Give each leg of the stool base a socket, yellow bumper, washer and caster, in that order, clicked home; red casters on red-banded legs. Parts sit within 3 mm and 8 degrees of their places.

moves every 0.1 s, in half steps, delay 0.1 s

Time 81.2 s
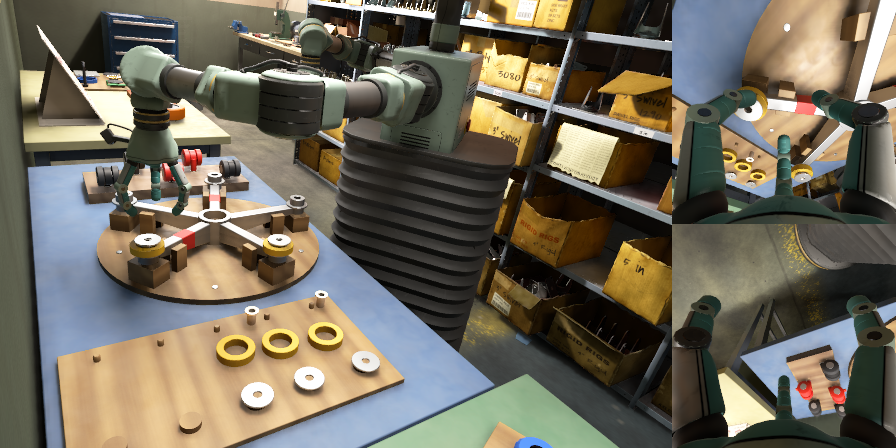C525 R485580616500600500463500407142t500418647i571541647m429541647e528534670 L427594452500600500471500596070t500543646i537478647m463478646e491533420

L594516395498508499500
L592518395499508498500
L592520395e601528466
L592522395500506500500
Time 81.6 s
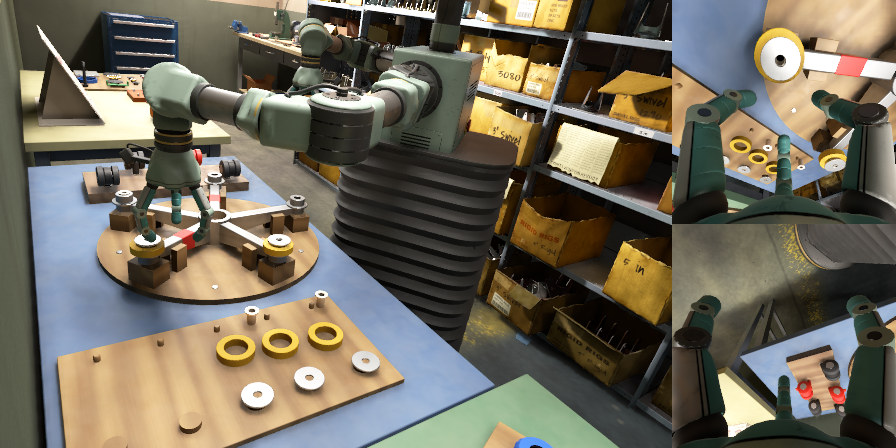C525 R485580616500600500463500407142t500418647i571541647m429541647e528534670 L442598434500600500475500597070t500543646i537478647m463478646e509538410

L591526397500506500500
L591530397500508500500
L591532397500508500500e595516487
L589536398500508500500e590516492
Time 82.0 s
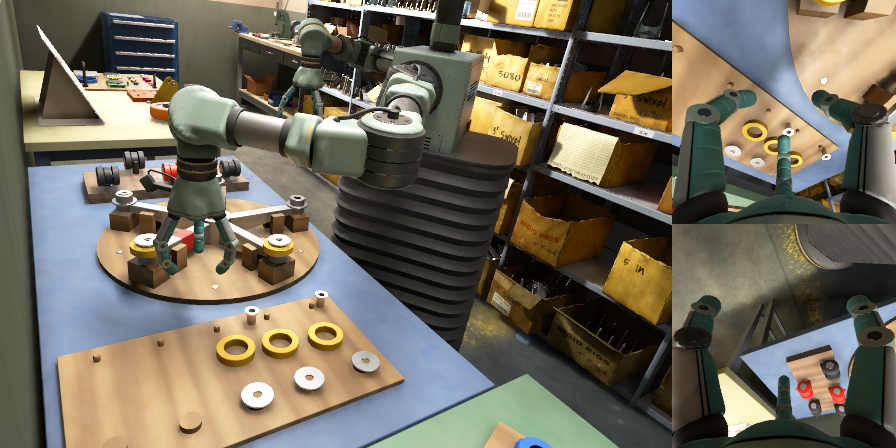C525 R485580616500600500463500407142t500418647i571541647m429541647e528534670 L456602417500600500479500598070t500543646i537478647m463478646e526542406

L586540401e582516496
L576544415498504499500e565516499
L563544430
L544538452
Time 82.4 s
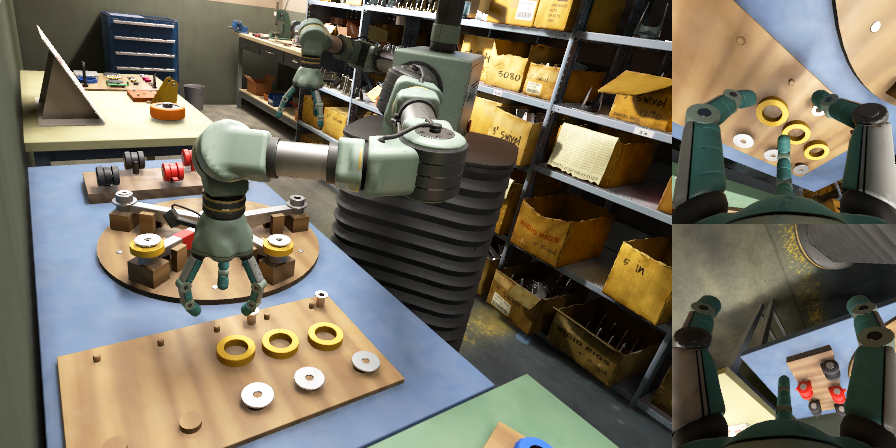C525 R485580616500600500463500407142t500418647i571541647m429541647e528535670 L468608402500600501482499598070t500543646i537478647m463478646e540544405

L526530472
L514520487
L507514496
hold
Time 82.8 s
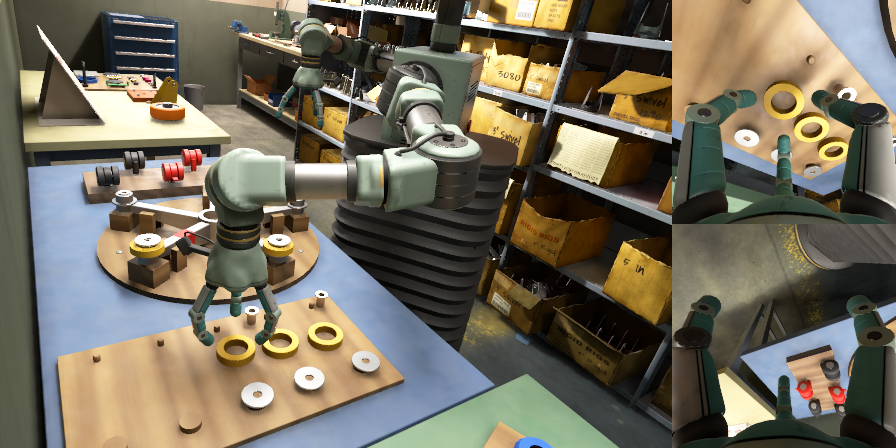C525 R485580616500600500463500407142t500418647i571541647m429541647e528535670 L475615394500600500483500599070t500543646i537478647m463478646e544546405

hold
hold
L502496501
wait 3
L504508501
